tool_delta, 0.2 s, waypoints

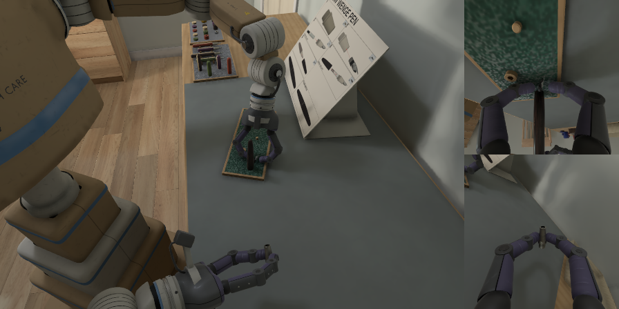R 35 447 191, 88 20 44, 46 -64 -62, 7, tips 0 -11 146, 0 13 146. L 35 549 495, -12 93 -36, 95 0 -32, 20, tips 0 18 130, 0 -18 130. Base. Camera 560, -3 72 69, 100 5 0

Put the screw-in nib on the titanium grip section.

R500500500500500500493t500521489i500471484 L498500502500500499490t500495500i500505500 B500500500
